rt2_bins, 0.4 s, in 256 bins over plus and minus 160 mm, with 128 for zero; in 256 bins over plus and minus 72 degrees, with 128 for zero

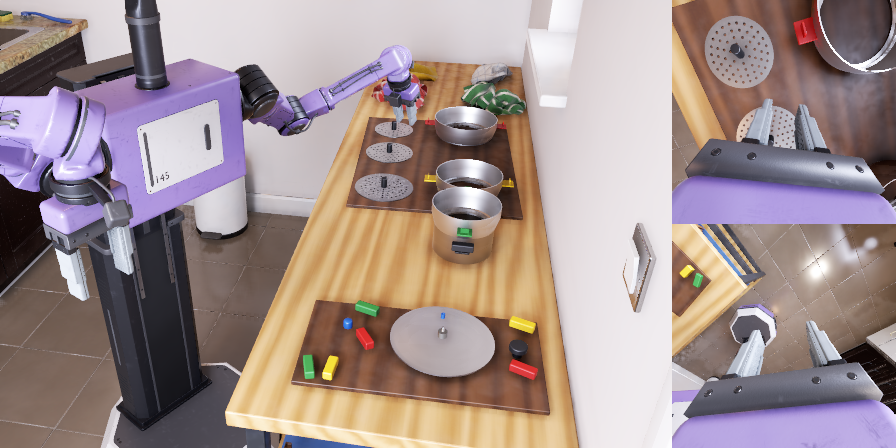R 483 -399 358, 0 0 -100, 8 -100 0, 60. L 108 818 100, -2 35 -94, 100 9 2, 34. Base. Camera 1181 -736 871, -56 64 -52, 75 66 0

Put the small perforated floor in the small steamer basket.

0 128 128 128 128 128 128 91 74 157 112 131 128 131 164 128 128 128
